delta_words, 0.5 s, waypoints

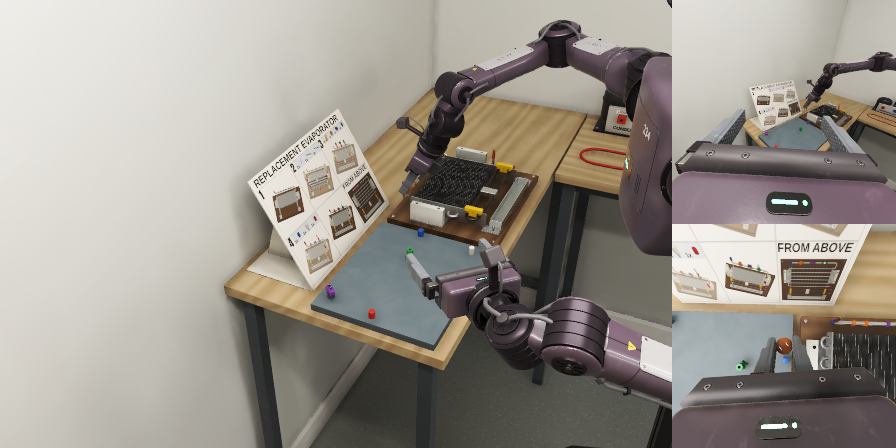R 133 891 1479, -41 90 17, 38 0 92, 22. L 143 642 856, -29 7 95, 96 2 29, 110. Base. Camera 1045, -3 56 83, 100 5 0

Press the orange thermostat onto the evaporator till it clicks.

R right 25 down 13 away 121 cw 28 close 22 L tipaway 0 B500500500
